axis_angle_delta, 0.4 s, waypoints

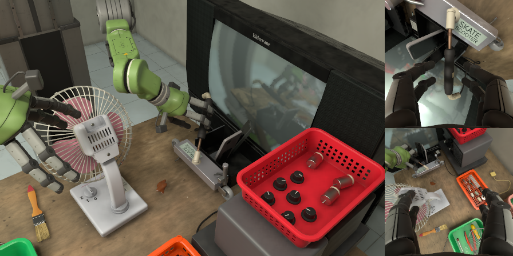R 608 -146 1076, 19 58 -79, 91 -40 -8, 126, tips 18 -74 147, 18 74 147, -18 74 147, -18 -74 147. L 499 232 894, 14 68 -72, -85 -29 -45, 54, tips 18 35 146, 18 -35 146, -18 -35 146, -18 36 147. Camera 1072 -230 1477, -61 47 -64, 60 80 2

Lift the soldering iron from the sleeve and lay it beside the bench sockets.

right position: 0.0 0.0 0.0; rotation: -0.51 -0.86 -0.01 0.1
left position: 0.2 1.0 -1.1; gripper: 4.4; thumb: 0.0 -0.5 0.0; index: 0.0 0.6 0.0; middle: 0.0 0.6 0.0; ring: 0.0 -0.7 0.0
